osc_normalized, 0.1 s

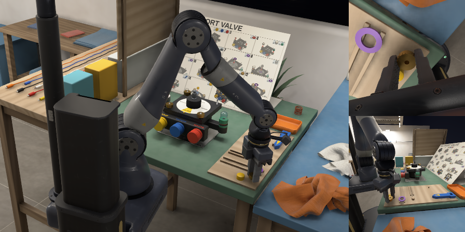R 222 -366 35, 0 0 -100, -80 -60 0, 26. Base. Camera -966 -470 870, 84 27 -48, 32 -95 4

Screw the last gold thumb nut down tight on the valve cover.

[0.048, 0.033, 0.063, -0.001, -0.001, 0.213, 0.64, 0.000, 0.000, 0.000]
